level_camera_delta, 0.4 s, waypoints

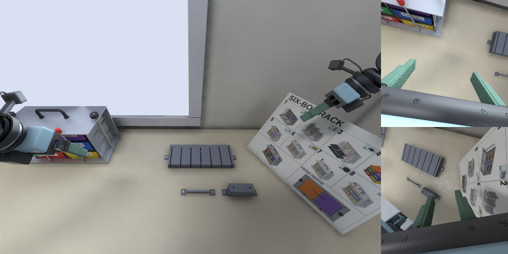R 373 311 371, -48 87 12, 75 34 57, 40. L -344 327 241, 0 93 38, 100 0 -2, 110. Base. Head 0 44. Camera 596, 0 69 72, 100 0 0

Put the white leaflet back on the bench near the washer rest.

R653473495491512518500 L500500500 E499500
